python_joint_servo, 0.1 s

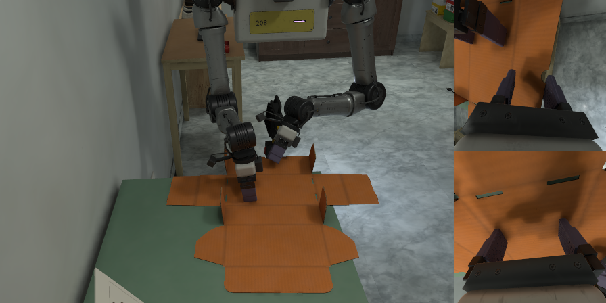R joints 10 -4 -9 96 5 -105 103, 455 -133 16, 1 13 -99, -100 5 0, 94. L joints 3 16 -55 115 7 -64 138, 320 -44 29, 39 -49 -78, -88 6 -48, 51. Torso joints 410. Base. Camera 1487 -194 783, -85 0 -53, 2 100 -4
right.servo_j([0.175, -0.068, -0.150, 1.672, 0.094, -1.826, 1.805])
right.gripper.move(0.094)
left.servo_j([0.052, 0.285, -0.965, 2.002, 0.121, -1.116, 2.417])
left.gripper.move(0.051)
torso.move(0.410)
base.move(0.000, 0.000, 0.000)

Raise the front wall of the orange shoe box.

right.servo_j([0.158, -0.068, -0.147, 1.663, 0.098, -1.797, 1.803])
left.servo_j([0.103, 0.261, -0.934, 2.035, 0.218, -1.239, 2.425])
left.gripper.move(0.047)
